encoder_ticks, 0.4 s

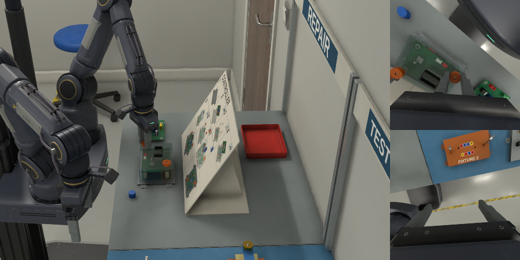R joints 30 -8 -13 96 -17 78 -41, 251 -497 1065, 0 0 -100, 0 -100 0, 110. L joints -17 26 23 120 -32 53 -78, 319 36 924, 0 0 -100, -63 78 -1, 26. Torso joints 481. Base. Camera 596 -1493 2002, -6 83 -55, 100 7 0
2388,1959,1902,3141,1858,2935,1579,110,1849,2346,2312,3414,1684,2656,1156,26,481,0,0,2048

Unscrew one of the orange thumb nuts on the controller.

2388,1959,1902,3142,1858,2935,1579,110,1742,2330,2181,3413,1743,2633,1727,15,481,0,0,2048
